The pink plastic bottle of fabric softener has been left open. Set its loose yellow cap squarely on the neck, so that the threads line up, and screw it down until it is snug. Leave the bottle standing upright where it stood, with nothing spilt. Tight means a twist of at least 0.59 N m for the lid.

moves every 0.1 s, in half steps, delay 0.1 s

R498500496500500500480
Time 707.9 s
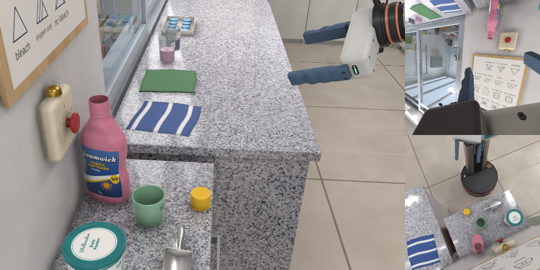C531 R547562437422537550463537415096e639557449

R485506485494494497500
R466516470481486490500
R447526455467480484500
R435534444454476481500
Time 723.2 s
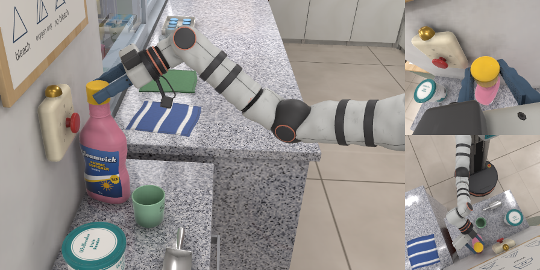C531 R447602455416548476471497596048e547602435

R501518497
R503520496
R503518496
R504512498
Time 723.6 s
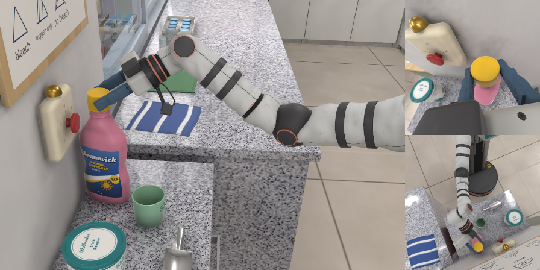C531 R447607455416548475471497596048e548604435

R504508498499500498500
R502508499
R500508500501502497500
R499508498501502497500
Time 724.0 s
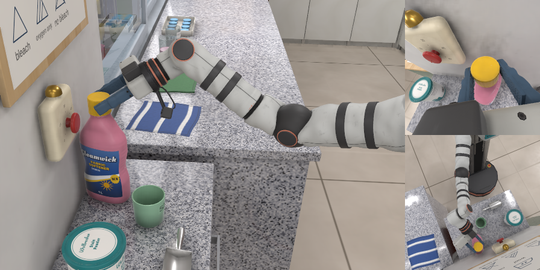C531 R447609455416548475470498596048e548605435

hold
hold
R496510500501522497500
R489510501501548497500
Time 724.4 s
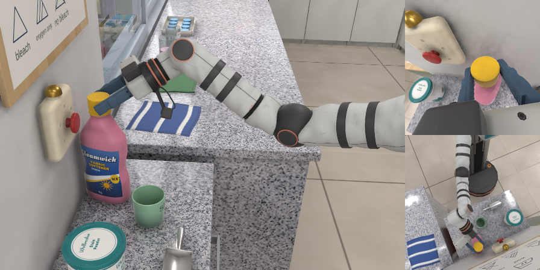C531 R446609455414548481477498597048e548607433

R484514504501570497500
R480516510498586496500
R481518515498594496500
R484516513498592496500
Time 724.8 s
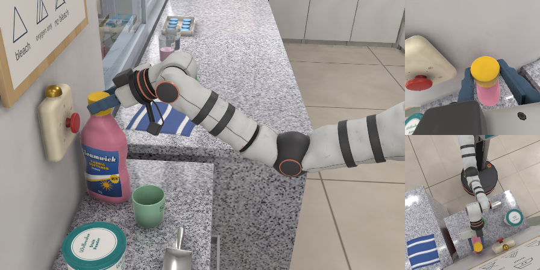C531 R443609457416548527530499595048e545612421

R490508507502564499500
R497502504502534499516
R502500504500514500500
hold
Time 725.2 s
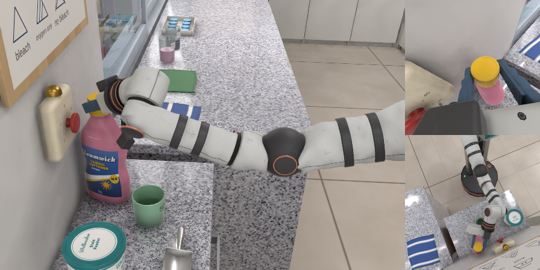C531 R441609459434548558566498576048e539603409

hold
R504496495
R502496490497488499500
R502498486493470499500
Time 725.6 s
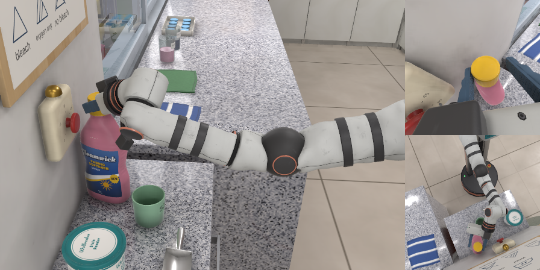C531 R441609458433549556563498578064e539604409

R511500486495442498500
R519500484499414498500
R523496484500402500500
R526494484500402500500
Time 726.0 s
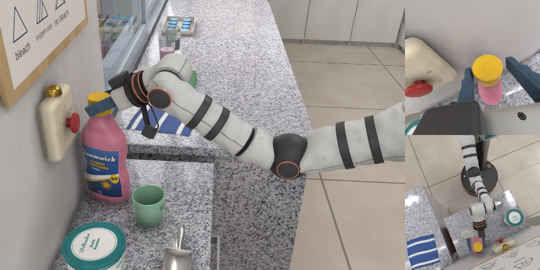C531 R443609456415551517520500598064e544611418

R522494491501424502500
R515492499499454503460
R507494501498480501460
R504496500500494500460
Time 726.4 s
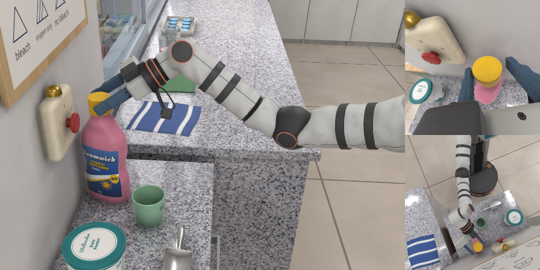C531 R446609455417550475471499596049e547604434

R504498498500500500460
R504500498500502500490
R500504500499518498490
R492508502500540496490
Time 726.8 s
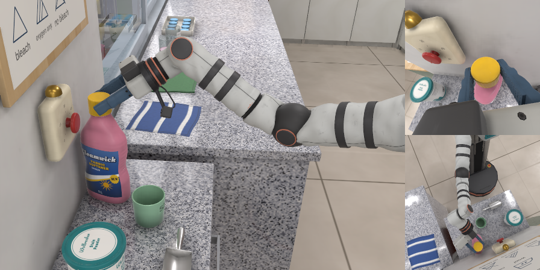C531 R446609455416550477473500596048e548604435

R486514503500566496500
R481516507497586495500
R481518512495594496500
R484518513495594496500
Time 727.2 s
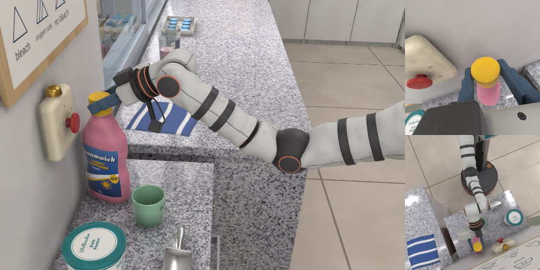C531 R443609457416550523526500596048e545611422

R489510506498570496500
R497502499500540500515
R502500499498518501500
hold
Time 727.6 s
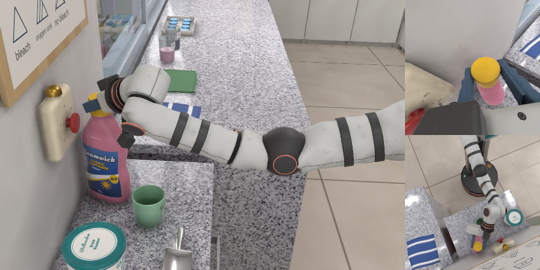C531 R442609459434549557566500576053e539603410

R503494496
hold
R503496492500490500500
R500498487500474500500
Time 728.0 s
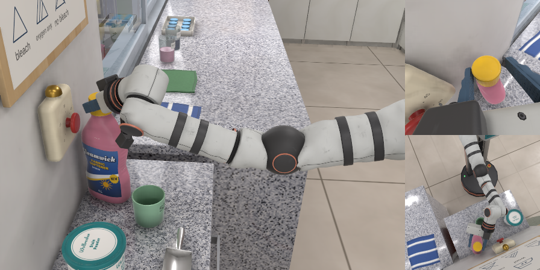C531 R441609459434549557565500576063e538602409

R506502486499448498500
R517502485499420498500
R523498484500404500500
R527496483500398500500
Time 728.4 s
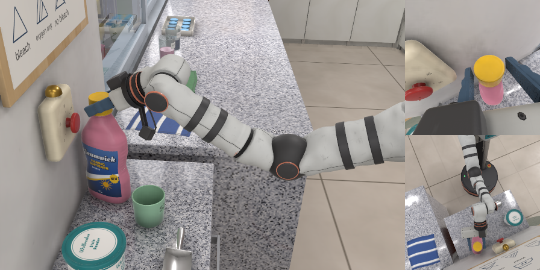C531 R443610456416551521524500597063e543611417

R524494490501418502500
R515492499501450502460
R509494500500476500460
R506496499500492500460
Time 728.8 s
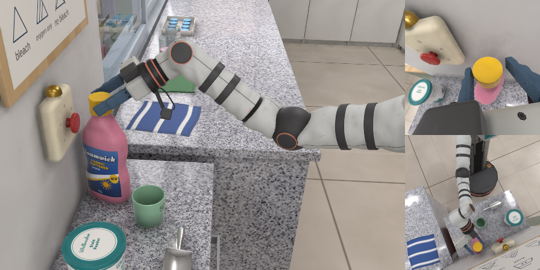C531 R446609455417550477473499596063e547605433

hold
R504500498500500500460
R504500498500500500490
R504500498500500500490
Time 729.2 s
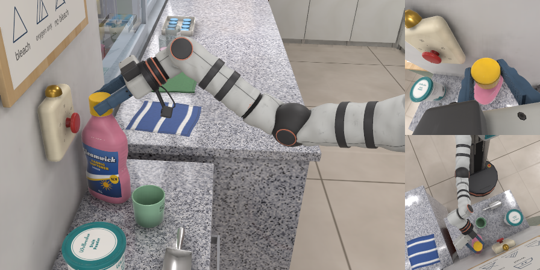C531 R447609455417550475471499596048e547604435

R499504498499514498490
R493508499498536496500
R487514500498560496500
R482518505497580495500
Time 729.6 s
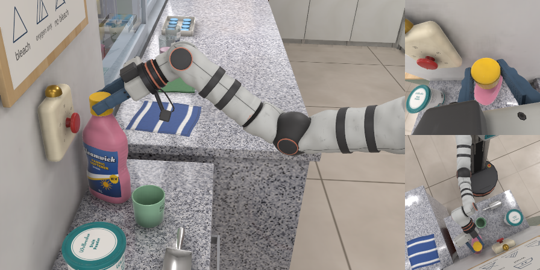C531 R445609456413550498497500600048e547610429

R480518510495592496500
R483520511495596496500
R488512504496576497500
R495504498500546500515
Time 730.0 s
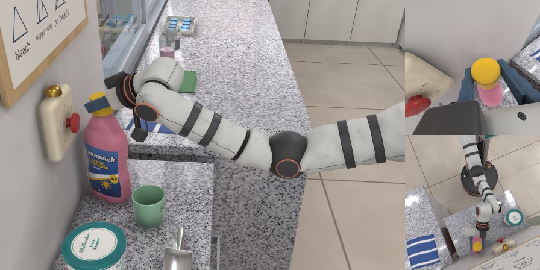C531 R442609459430549551559499581048e540605411

R499502498498522501500
hold
R501496497
hold
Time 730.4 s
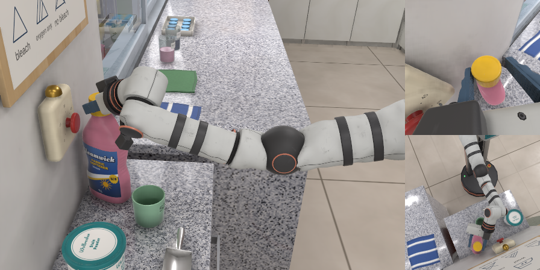C531 R441610459435549558566500575063e538602409

R503496492500492500500
R502498486500478500500
R506500486499454498500
R515500485499424498500
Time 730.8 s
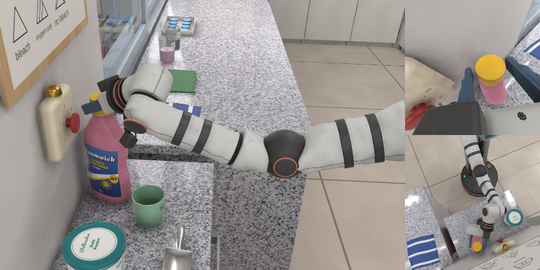C531 R441609457428550549556500583063e539605410

R521498484500406500500
R526496484500400500500
R526496489500412500500
R519494497499442503500
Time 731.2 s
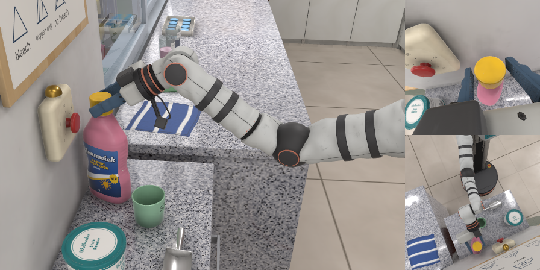C531 R446610455415551486484499599063e547608431

R509492500499470503460
R506494499500490500460
R504498500500500500460
R504500500500500500500
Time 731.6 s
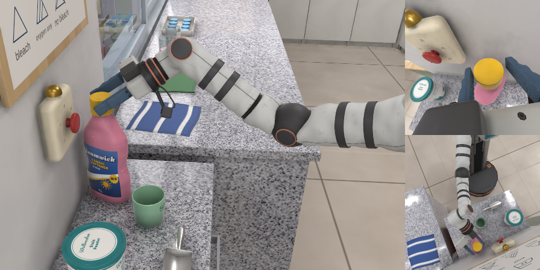C531 R447609455417550475471499596058e547604435

R504500498500500500460
R503500496500500500490
R501502497499510498490
R493508499498532496490
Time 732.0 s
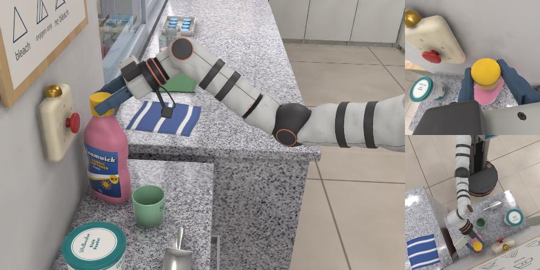C531 R447609456417550476472500596048e548604435

R488512502500556496500
R481516503498576496500
R480518508495590496500
R480518510495596496500
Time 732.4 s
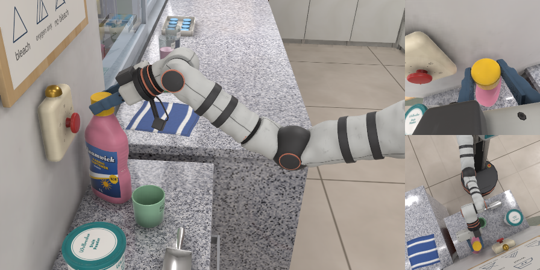C531 R443609458417550524528500596048e544611420

R485514506498580496500
R492506497499550498500
R498502496498526501500
R501500497
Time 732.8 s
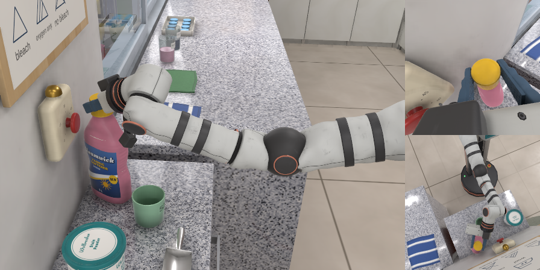C531 R442609459434549557564498577048e539604410

hold
hold
hold
R501500493498502501516
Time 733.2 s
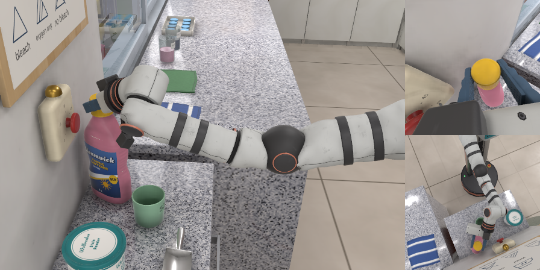C531 R442609460435549558566499575048e538602409

R502500495
hold
hold
R503498496498494501500
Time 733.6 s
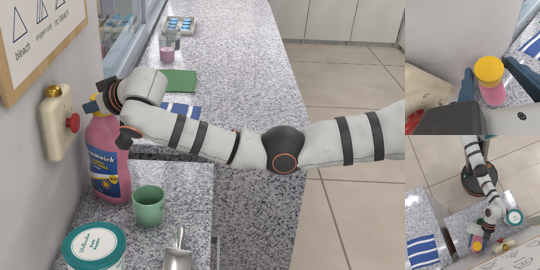C531 R441609459435549558566499575064e538602409

R501498488498480501500
R503500485499460498500
R512500485499430498500
R521498484500408500500
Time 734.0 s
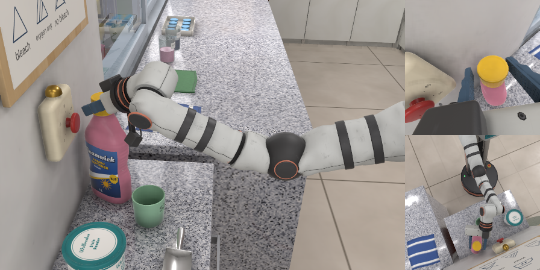C531 R441610457424551541547500588064e540607411

R526496484500400500500
R527496486500408500500
R520492494501436502500
R512492501499466503460
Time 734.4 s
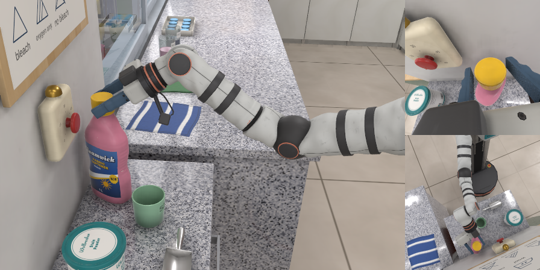C531 R446610455415551484481499598064e547609431

R506496499498486501460
R504498500500498500460
R504498500500500500460
R504498500500500500490
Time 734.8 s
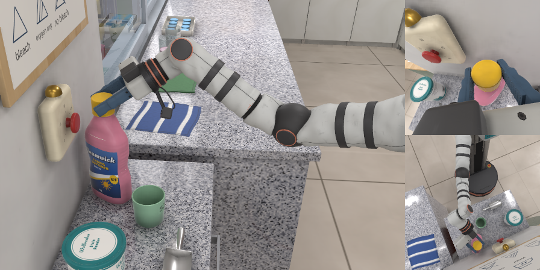C531 R446609455417550475470500596048e548604435

R504498498502502499490
R503500496502502499490
R501504497501504497500
R500510500500508496500
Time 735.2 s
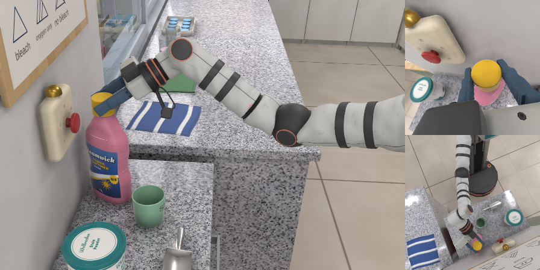C531 R446609455417550475471500596048e548604435

R498514501500514496500
R496518500499520494500
R491522500499528494500
R487528500498542492500
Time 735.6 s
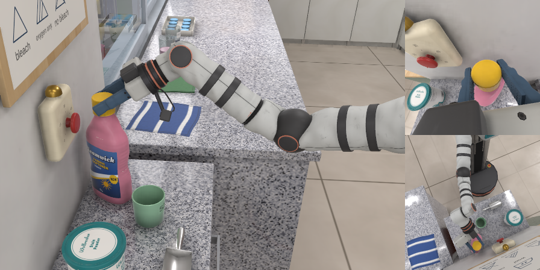C531 R446609456415550486484500599048e547606433

R482532505495564491500
R481534507494580492500
R480534508494584492500
R482532505493578495500
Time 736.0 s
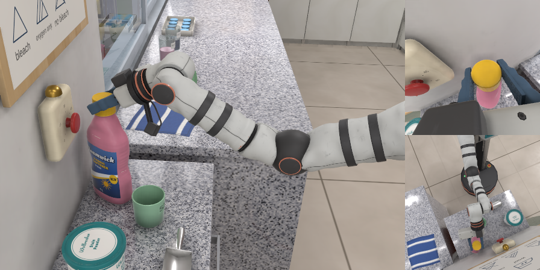C531 R443609459419550530534500594048e544611420

R484528504494558497500
R488524502494534497500
R489524501493516499500
hold
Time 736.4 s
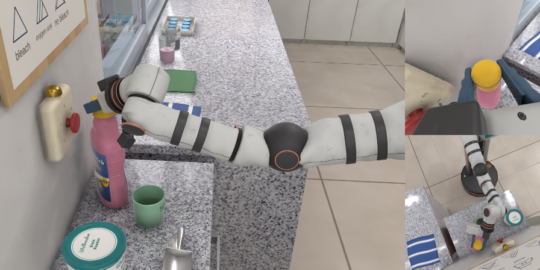C531 R442609459435550557566500575048e538601410

hold
R499512498497500499500
R503500496500502500516
R502498495500502500500
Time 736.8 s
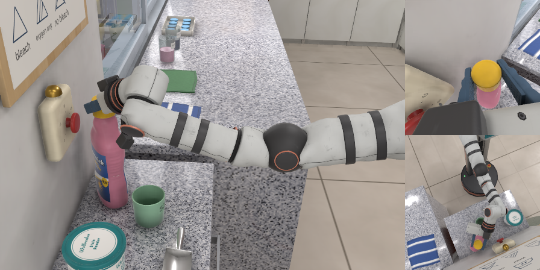C531 R442609459436550558567500574048e538601409

hold
R504496495501500502500
R505496497501498502500
R503498492500486500500
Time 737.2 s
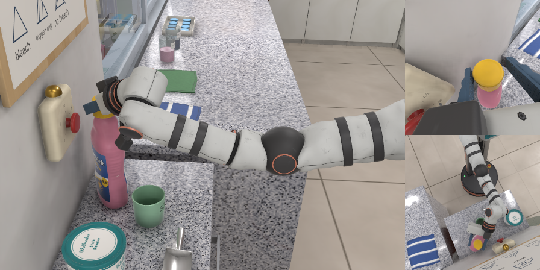C531 R442609459436550559567500574064e538603409

R502500483499468498500
R512502480499444498500
R523500479500422500500
R523496484501428502500
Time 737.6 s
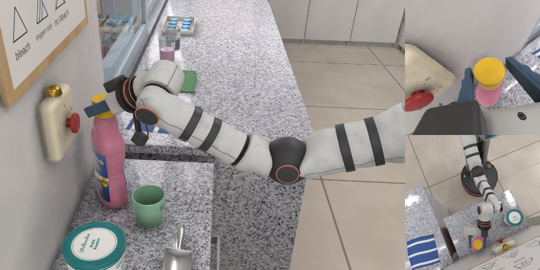C531 R443610456421551535540500591064e542610413

R518494491501452502500
R510498493500474500500
hold
hold
